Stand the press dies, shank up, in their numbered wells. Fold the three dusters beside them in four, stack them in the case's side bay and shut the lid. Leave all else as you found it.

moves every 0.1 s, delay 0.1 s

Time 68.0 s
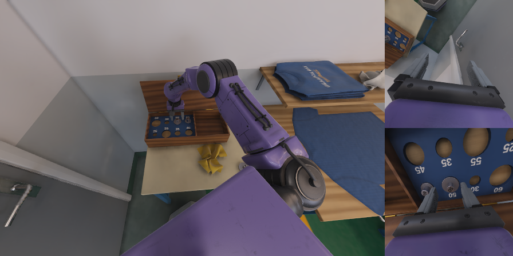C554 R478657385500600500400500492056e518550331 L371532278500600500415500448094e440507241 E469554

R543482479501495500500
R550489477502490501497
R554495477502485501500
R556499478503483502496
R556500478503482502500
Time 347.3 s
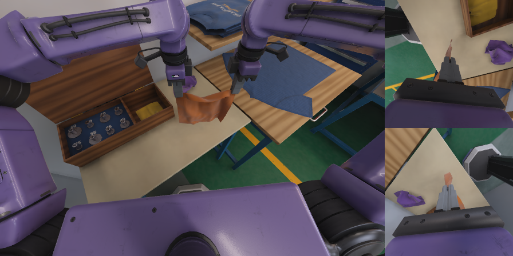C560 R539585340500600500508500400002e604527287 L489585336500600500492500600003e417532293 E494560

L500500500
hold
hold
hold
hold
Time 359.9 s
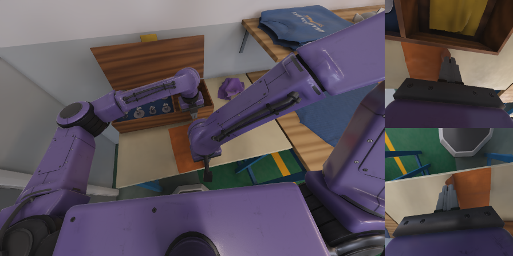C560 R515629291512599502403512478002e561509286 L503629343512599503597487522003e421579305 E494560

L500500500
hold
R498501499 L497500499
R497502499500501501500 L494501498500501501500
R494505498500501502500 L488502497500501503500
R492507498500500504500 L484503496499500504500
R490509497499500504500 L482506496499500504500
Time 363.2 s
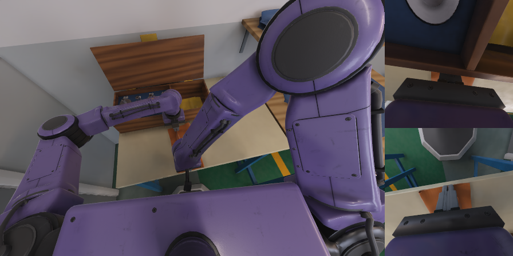C560 R496650286501600500402501478002e533519291 L480649337500600500598500522003e406586298 E494560

R496501499500500500518 L496501499500500500509
R494500498 L494501498e494503496
R494501498500500500508 L494501498500500500508
R494500498 L494500498
R494500498500500500508e501504505 L494500498500500500508
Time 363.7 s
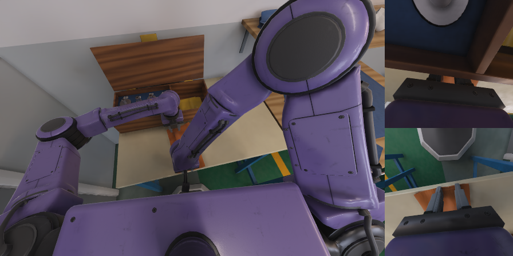C560 R495650285500600500402500478030e533521292 L478650337500600500598500522030e404587297 E494560

R494501499e501505506 L494500498
R495500499e500504504 L495500499
R496499499e499501501 L496499499
R497497499e501499500 L497497499
R500494501500499500500e506497501 L498493498500499500500
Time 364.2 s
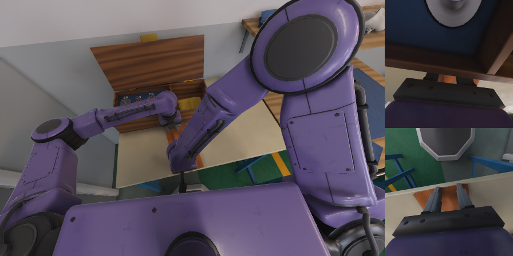C560 R492650284500600500402500478038e533522294 L475650336500600500598500522038e402587296 E494560

R503489503500498501500 L498489498500498500500
R506485505500497501500 L498486497500497500500
R507483505500496500500 L497483496500496500503
R507482506500496500500 L497482495500496500500
R506482506500496500500 L497482496500496500500
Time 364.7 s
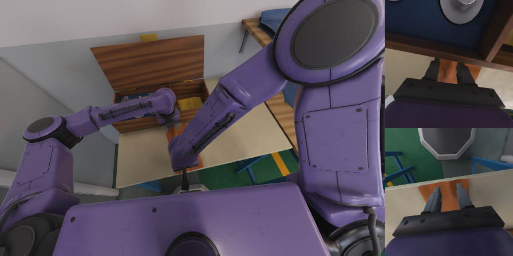C560 R494644286500600500403500474038e539520294 L474644335500600500597500526041e400583295 E494560

R506485505499496500500 L498485496499497500500e496492499
R504489504 L498489497499497500500e498497499
R503494502 L499494498
hold
hold
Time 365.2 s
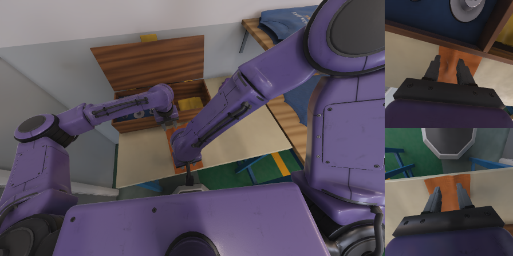C560 R496639288500600499405499470038e547518295 L473639333500600500595500530041e399580295 E494560

hold
hold
R501499502501497500503 L500499499500497500500
R503498503501493501504 L499497497500494499500
R506497506501488502500 L498495495500488498500
R508496509500484503500e525506511 L497494492500484498503
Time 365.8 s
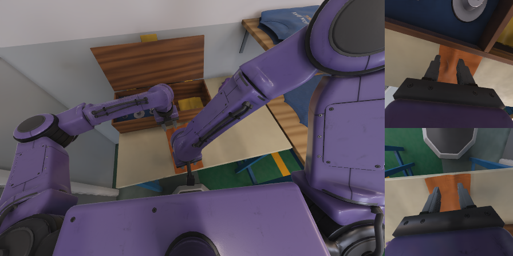C560 R496639288500600500405500468042e548518295 L473639333500600500595500532041e398580294 E494560

R510495512500480503500e531508513 L497494491499480497500
R511494513501479503504e533509512 L496493490499479497505
R511494512501478503500 L496493490499478497500
R510494511501478503500 L496493490499478497507
R509495512501478503500 L497494489499478497500
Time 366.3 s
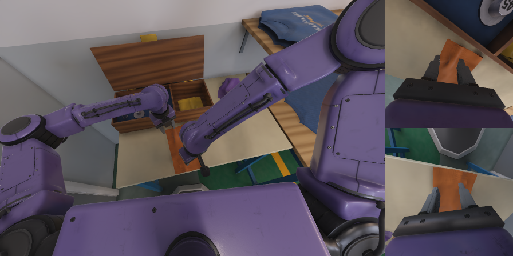C560 R501636293494600500420496441046e561520300 L472636329505600500580496559046e394577291 E494560

R508495513501479504503 L498494490499478497500e490496492
R507496513501479504500 L499495489500479497500e491498492
R505497512501479504500 L500496489499479496503e490499491
R504498513501478503500 L501497488499479496500e493498493
R502498513501478503504 L502498488498478496500e494497494
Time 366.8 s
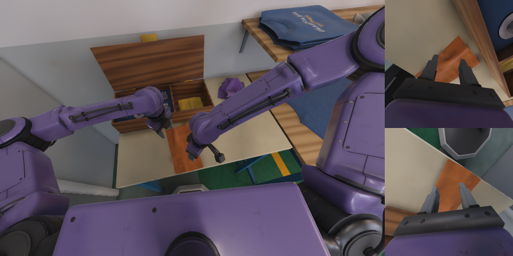C560 R504634298489599499442493419049e575526303 L471633325509600502558493581051e389575288 E494560

R501498514502478503500 L503499488498479496500e494498494
R499499514503479504500 L505499488497479496504e495499495
R497500514503479504500 L506501487497479496500
R496501514503479504503 L506502486497478496500
R495501514503479504500 L507503486498479496500
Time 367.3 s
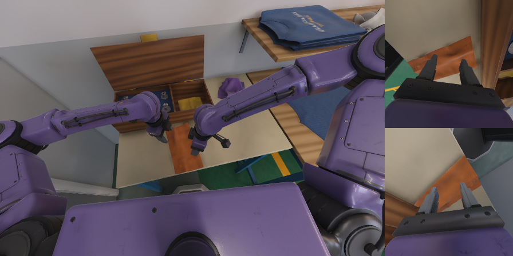C560 R504634305484599497476493403053e583534306 L472633319516599503524493597055e386574285 E494560

R494502514503479504500e509519507 L508503486498479496503
R493502514503479504500 L509503486497479495500
R493503514503479504503 L508503486497479495500
R493502513503480504500 L507503488497480496500e497503497
R494502511502482504500 L507503489498483497500e499504499
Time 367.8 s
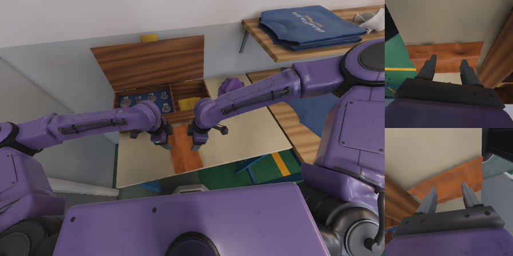C560 R501635312479598495510497401059e587542309 L476634312521598505490497599058e385574283 E494560

R496501508502487503500 L506502491498487497500
R498501506501491502500 L504501494499491498503
R499500503 L502500497
hold
hold
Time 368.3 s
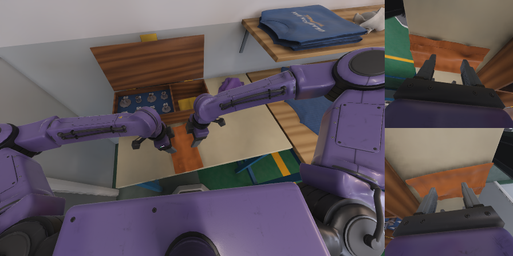C560 R500635315476597493529500404059e588546310 L478635309523597507471500596061e384574283 E494560

hold
R500500500
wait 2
R499504500 L500504500
R498508499 L501508500
R497515499 L502516501
R496520499 L502521501
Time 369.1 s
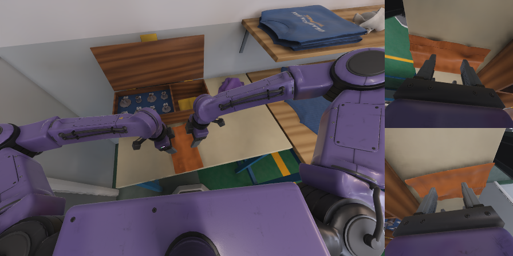C560 R499636315476597493530500405059e587546311 L478635309523597507470500596061e385575283 E494560

R495523499 L502524501
R496522499e491513507 L502522501e503514500
R497517500e493513506 L502517501
R499513499 L501513501
R499511500 L501510501
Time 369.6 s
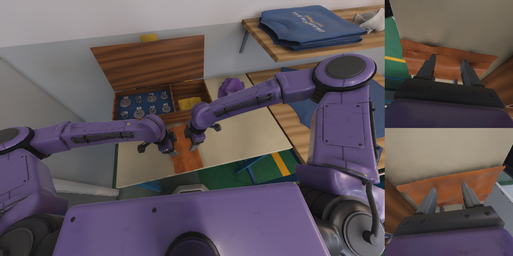C560 R498645315477597493530500405059e584551314 L479645309523597507470500596061e386580284 E494560

R500510500 L500510500
R500508500 L500508500
R500506500 L500506500
L500503500500500500497
hold
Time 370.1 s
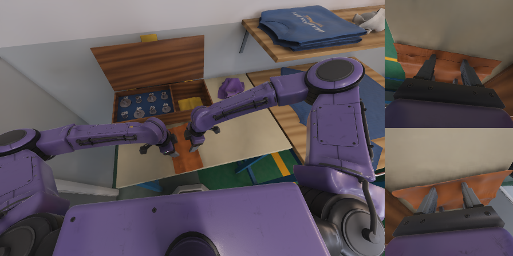C560 R497650315476597493530500404059e582554315 L480650309524597507471500596061e387582284 E494560

hold
hold
hold
R500502500500500500490 L500502500500499500492
R500502500500499500490 L500502500500499500490
R500503500500499500490 L500502500500500500490
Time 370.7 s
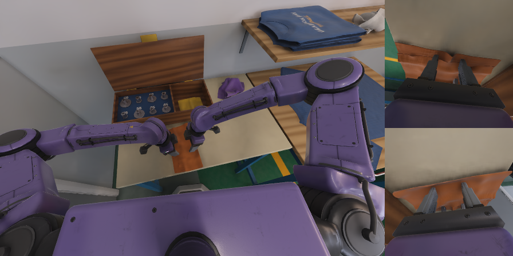C560 R497650315476597493530500404055e582554315 L479650310524597507470500595050e387582284 E494560

R500503500500500500492
L500502500500500500500
hold
R500502500500500500490 L499502500500500500492
hold
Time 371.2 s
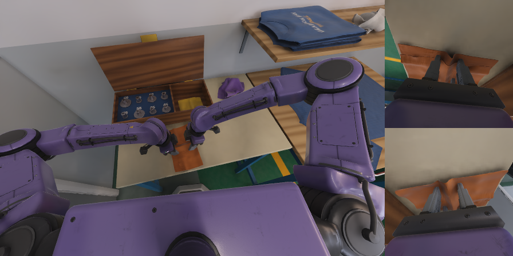C560 R497650315477597493530500405042e582553315 L480650310524597508470500595040e387582284 E494560

hold
hold
R500503500500500500490 L500502501500500500490
R500503500500500500490 L500502501500500500490
hold
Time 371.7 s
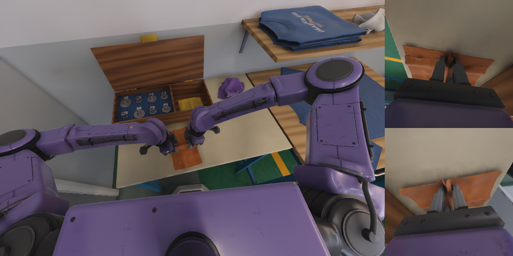C560 R497650315477597493530500405022e582553315 L479650309524597508470500595022e387582284 E494560

hold
R500502500499500500490 L500502501500500500490
R500502500499500500490 L500502501500500500490
hold
hold
R500502500500500500494 L500502501500500500494
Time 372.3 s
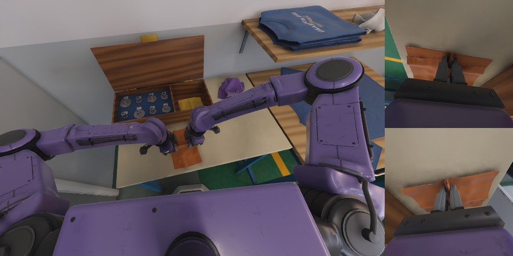C560 R497650315477597493530500404012e582553315 L480650309524597508470500596013e387582284 E494560

R500503500500500500494 L500502501500500500494
hold
hold
hold
R500502500500499500490 L500502500500500500490
hold
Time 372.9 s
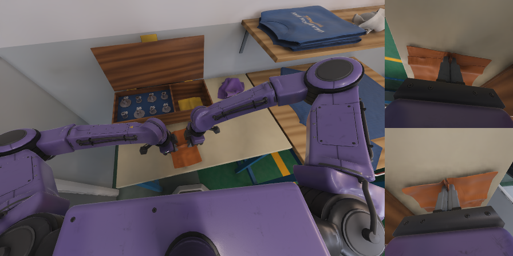C560 R497650315477597493530500404005e582553315 L480650310524597508470500596006e387582284 E494560

hold
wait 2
R500499500 L500499500
R500495500 L500494500
R500487500 L500487500
R500479500 L499479500e499491500
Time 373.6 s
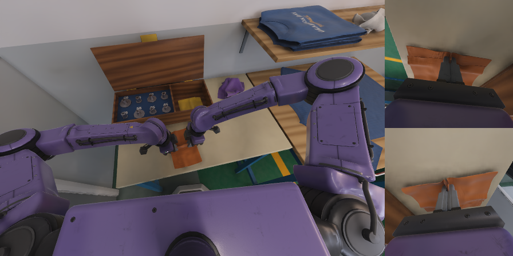C560 R497649315477597493530500405004e582553314 L480649309524597508470500595005e387582284 E494560

R500475500 L500475500e498490500
R500474501 L500474500
R501474501 L501474501499500500500
R501474502e509491494 L501474501
R501473502 L501473502
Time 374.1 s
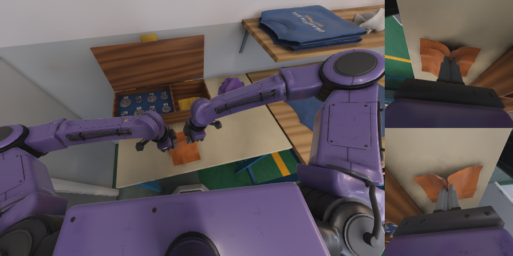C560 R497640315477597493530500405004e585547312 L480640309524597508470500595005e386577284 E494560

R502473503500501500500 L502473502
R504475505e505492494 L504474505e503488504
R506477507e511493492 L506476508e506490506
R509479511e513495492 L509479511e509491509
R512481513499501500500e508497494 L511482514500501500500e511491511
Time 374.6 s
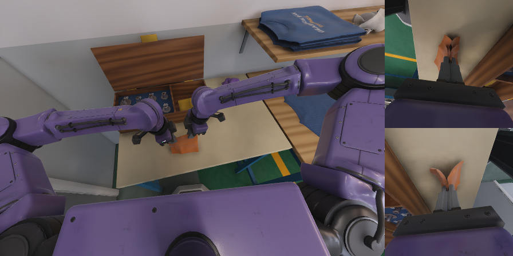C560 R499627317477597493530500405004e589543309 L481627311524597507470500595005e387571286 E494560

R514483515500502500500e514497492 L514484516500502500500e514492513
R515487516500503500500e514499492 L514486517e515494512
R516489517e514500491 L515488518500502500500
R516490517500502500500 L516490518500502500500
R517491518500502500500 L516491519500503500500
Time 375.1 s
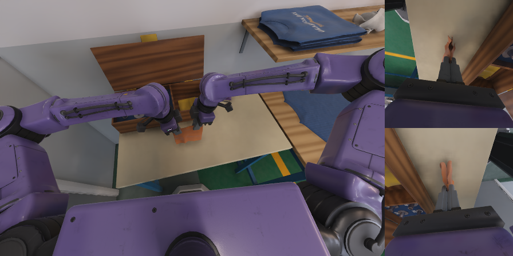C560 R505619323476597493527500404004e595542305 L487619318524597506472500596005e393567291 E494560

R517491518500503500500 L516491519
R517491518 L516491519501502500500
R516491518500502499500 L516491519501502500500
R515492516500502499500 L515492518501503500500
R513493514 L513493516
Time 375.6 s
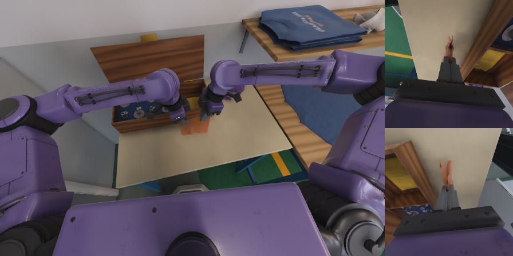C560 R512615331476597494524500403004e600542302 L494615327524597506476500597005e402564297 E494560

R510495510500502500500 L509494512
R507496507 L506496507500501499500e507504504
L503498503e503505502
L501500501
hold
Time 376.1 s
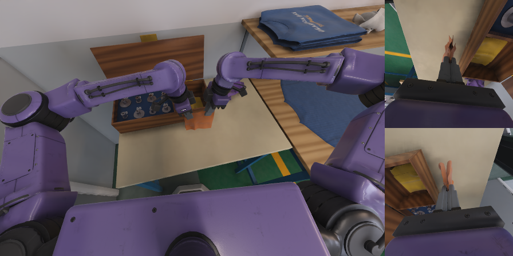C560 R517613336476597494522500402004e602542300 L498613332524597505478500598005e406565300 E494560

R500500500
hold
hold
hold
hold
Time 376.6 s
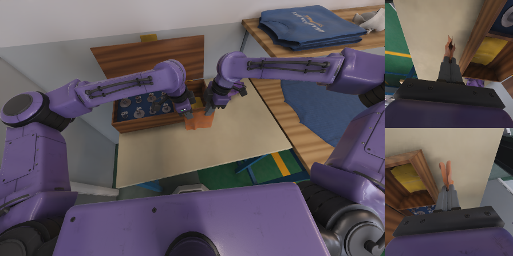C560 R517613336476597494522500402004e602542300 L498613332525597505478500598005e406565300 E494560

hold
hold
hold
hold
R500500503 L499500502
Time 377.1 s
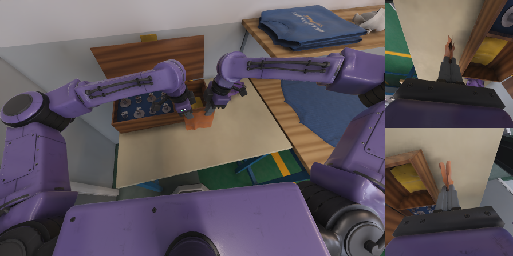C560 R517613336476597494522500402004e602542300 L498613332525597505478500598005e406565300 E494560

R499501506 L499501505
R498502511 L498502511
R497503515e494505507 L497503515
R496504518 L495503518
R496504519 L495504519
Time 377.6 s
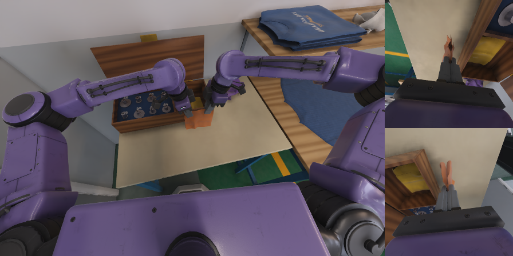C560 R516614339476597494522500402004e601543302 L498614335525597505478500598005e407565300 E494560

R495504519 L495504519500500501500
R496503519 L496504519
R496503519 L496503519e506505503
R496503520 L496503519e504507502
R496504519 L495504519
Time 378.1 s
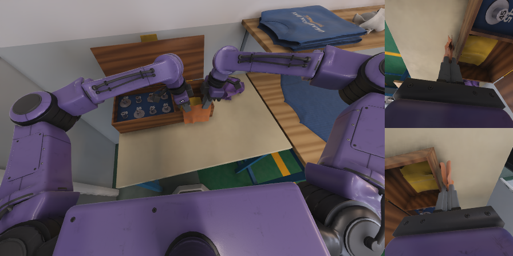C560 R514615347476597494522499402004e596545306 L496615343524597505478501598005e409566301 E494560

R495504519 L495504519
R496505519 L495504519
R496504519 L496504519
R496505519 L496505518
R496506519 L496506518
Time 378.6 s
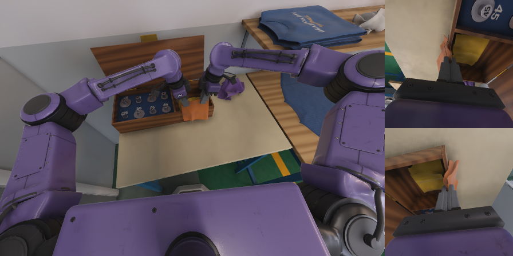C560 R512617357476597494522499402004e590547310 L494617353524597505478501598005e412568302 E494560

R496508518e489511508 L496508517e506508502
R496509518 L496509517e508510503
R496510517 L496510517
R497511516 L496511516
R497512515 L496513515
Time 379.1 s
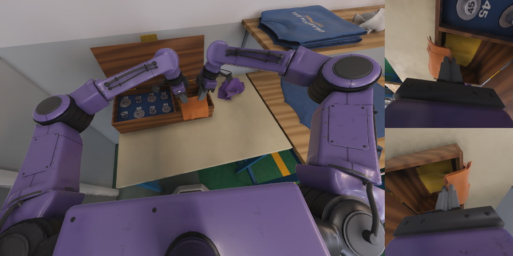C560 R510620364476597494522499402004e585551313 L492620360524597505478501598005e415571304 E494560

R497513514 L496513514
R497513514 L497513514
R497514514 L496514514
R497514514 L497514514
R497515514 L497514513
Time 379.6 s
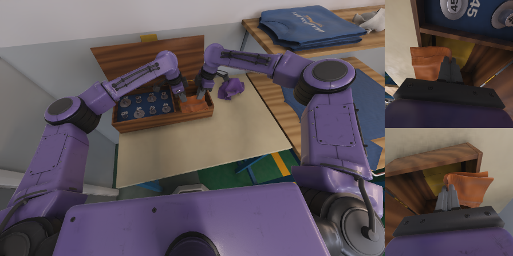C560 R509627372476597494522499402004e579555316 L490627368524597505478501598005e419574305 E494560

R497515513 L497514513
R497515513 L497515512
R497515512 L497516512e510512501
R498515512 L497516512
R498516511 L497516512
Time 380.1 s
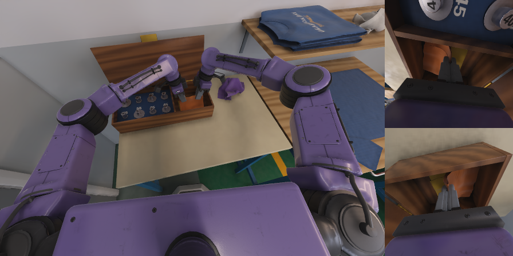C560 R507633377476597494522499402004e573561318 L489633373524597505478501598005e423577306 E494560

R498516511 L497516511
R498515510 L497515510
R498513509 L498513508
R498510506 L498510506
R499507504 L499506504
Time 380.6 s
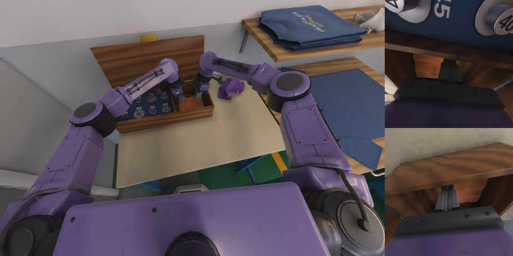C560 R506640382476597494522499402004e567567319 L488640378524597505478500598005e429581306 E494560

R500503502 L499503502
hold
hold
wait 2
R500500500
R500500500500500500518 L500500500500500500517
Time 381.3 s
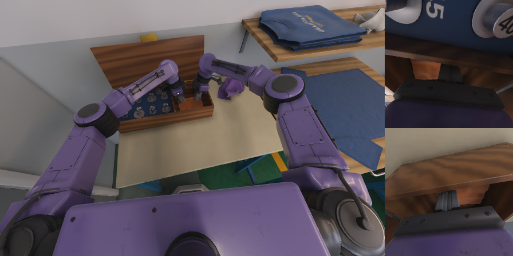C560 R506642384476597494522500402004e565568319 L488643380524597505478500598005e430582306 E494560

R499500503 L499499503
R499499506 L499499506
R497498510504500501500 L498498510504500500500
R497498512508501502500 L498498512508499501500
R497495515513502503500 L496495515513499503500
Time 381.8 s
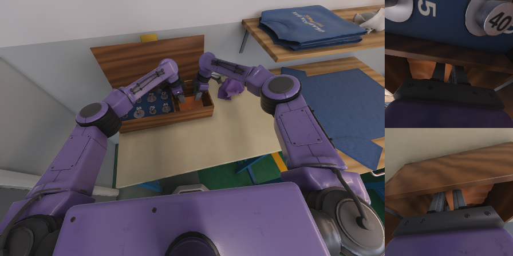C560 R505642386475597497522502402022e563569319 L487642382524597507478498597022e431581306 E494560

R497493516516502503500e519490497 L496492516516498504500
R497487512514502503500e518489498 L498488512514498503500
R498483506 L499484506
R499481501503500501500 L500481501e494495499
R500481499502500501503 L500481498501500500503
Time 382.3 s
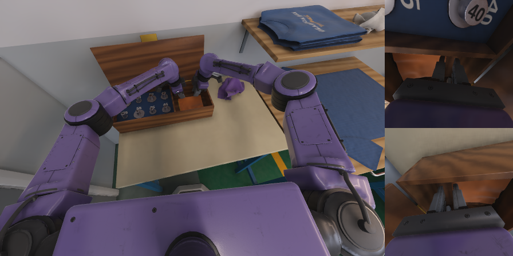C560 R504638391472595514519520404022e569565319 L486638387519595525476480595022e426579306 E494560

R503480493501500500500 L501480493
R506477488500500500500 L502477487
R508474483 L502474482
R508472480499500500504 L503472479499500500504
R509472480e521482491 L502472479
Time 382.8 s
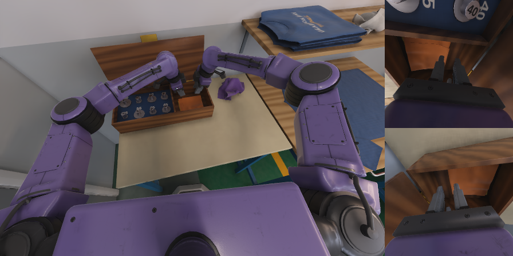C560 R506628387471595516519522404030e575558317 L487628382519595526476479595029e421575305 E494560

R509473481498500500500e519484491 L502473479
R507478484e515487492 L502478483
R505483489e510490494 L502483488
R503491493e505495497 L501491493499500500500
Re502498499
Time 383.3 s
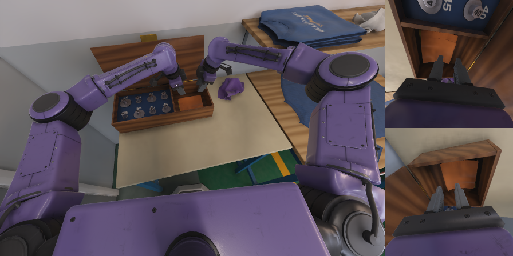C560 R510617380471595514519520404029e583550314 L488617375519595526476479595029e416568304 E494560

hold
hold
hold
R502499500500502500500 L498500498500502501500
R505499501499506500500 L497499495499504501500
R510499501498512500500 L494498491499508503500
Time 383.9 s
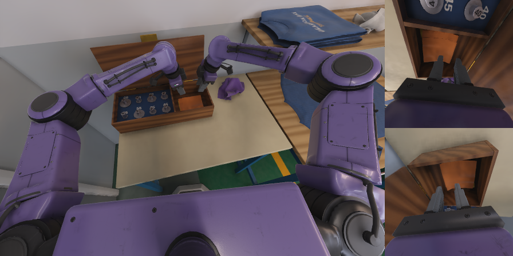C560 R510617379472595514518520404029e584549313 L488616374519595525476480595029e415568304 E494560

R514500501497516500500 L492497487499510504503e490501496
R517500501497519500500e508494495 L490497484499512505500e489501496
R519500501497521500500 L489497483499513505500
R519500501497521500500 L489497484499514505500
R519499501497521500503 L489497484499514505500
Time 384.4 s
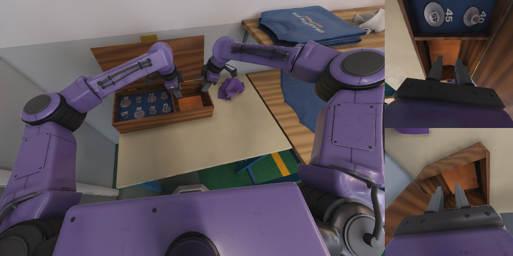C560 R515617380475595517497517401029e587547311 L484616369518596521490480598032e411568302 E494560

R518499502497521500500 L489497483499513505500
R518500501496521500500 L488497483499513505500
R518501502496521500500 L488497483498513506500
R518501502497521500500 L489498484498513506500e491499495
R517502503497521500500 L490498483498513506500e491501495
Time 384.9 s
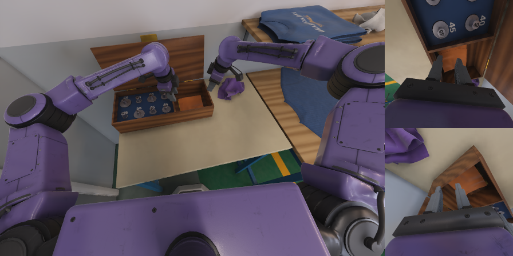C560 R525617381481596519462511408032e588542309 L479614361513598516515482597032e406566300 E494560

R516502504497521500500e501497498 L489498483499513505500
R514503504497521500500 L489498483499514505500
R514504505497521500500 L489498483499514505500
R513505505498521501500 L488498482498515504500
R512505506499521501500 L489498481498516503500
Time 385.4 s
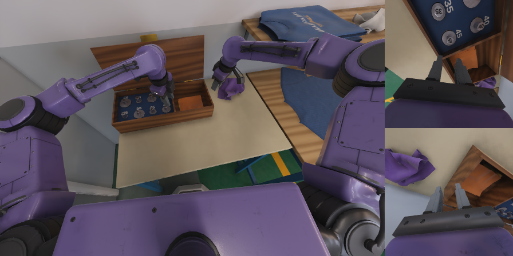C560 R532618382487597520434507426032e588540308 L474613353508599512537485592032e402566297 E494560

R511506506500521501500 L489499481498517503500
R511506507500521501500 L489499480498517503500
R511507508500521501500 L488500480498517503500e487504491
R510508509499521501500 L489500480497517502500e489504492
R509508509499521501500 L489500481497517503500e489505492
